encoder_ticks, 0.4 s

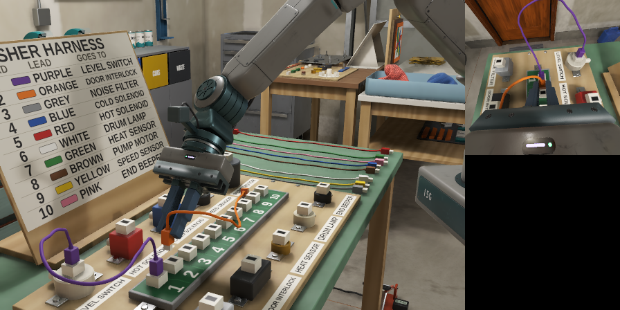R joints -11 44 -6 92 75 38 69, 701 198 92, 37 60 -71, 85 -53 0, 13. Torso joints 524. Base. Camera 672 871 417, -9 -95 -30, -100 9 0
1927,2545,1982,3093,2901,2483,2838,13,524,0,0,2048

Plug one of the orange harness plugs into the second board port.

1933,2549,1985,3100,2906,2484,2828,0,524,0,0,2048
